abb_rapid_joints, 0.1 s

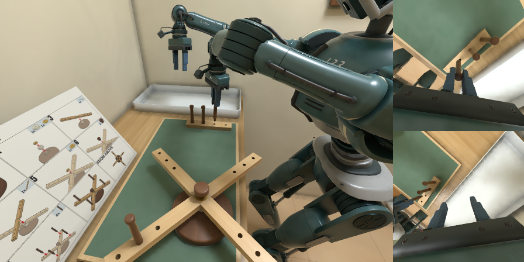R joints 97 37 -74 56 -85 105 -30, 581 -288 230, 0 21 -98, 78 -61 -13, 54. L joints 110 -10 -105 75 -66 78 -68, 404 -134 138, 0 0 -100, 53 -85 0, 16. Torso joints 377. Base. Camera 363 548 474, 14 -81 -57, -99 -16 -2
T_ROB_R: MoveAbsJ [96.5,37.2,-74.1,55.9,-85.2,105.5,-29.9], vmax, fine, tool0;
T_ROB_R: g_MoveTo 53.7;
T_ROB_L: MoveAbsJ [109.7,-10.2,-104.6,75.2,-66.4,78.2,-67.7], vmax, fine, tool0;
T_ROB_L: g_MoveTo 16.2;
Set_torso [376.6];
Set_base [0.0,0.0,0.0];

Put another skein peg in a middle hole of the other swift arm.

T_ROB_R: MoveAbsJ [96.5,37.1,-74.1,55.9,-85.2,105.5,-29.9], vmax, fine, tool0;
T_ROB_L: MoveAbsJ [112.7,-3.1,-103.1,84.0,-65.6,79.0,-66.0], vmax, fine, tool0;
T_ROB_L: g_MoveTo 0.4;
Set_base [0.2,0.3,0.0];
